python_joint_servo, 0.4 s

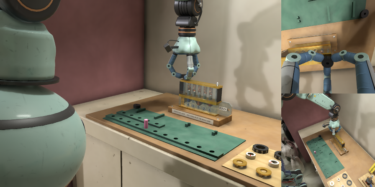R joints -4 43 84 -1 46 -48, 557 41 124, -1 0 -100, 60 80 -1, 21, tips 0 -19 131, 16 7 131, -17 7 132. Torso joints 275. Base. Camera -265 -565 341, 68 69 -26, 71 -70 1
arm.servo_j([-0.073, 0.758, 1.458, -0.019, 0.800, -0.844])
arm.gripper.move(0.021)
arm.move_thumb(0.000, -0.019, 0.131)
arm.move_index(0.016, 0.007, 0.131)
arm.move_middle(-0.017, 0.007, 0.132)
torso.move(0.275)
base.move(0.000, 0.000, 0.000)

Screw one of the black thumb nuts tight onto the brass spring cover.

arm.servo_j([-0.072, 0.766, 1.445, -0.019, 0.807, 0.004])
arm.gripper.move(0.006)
arm.move_thumb(0.000, -0.014, 0.128)
arm.move_index(0.009, 0.003, 0.127)
arm.move_middle(-0.009, 0.001, 0.126)
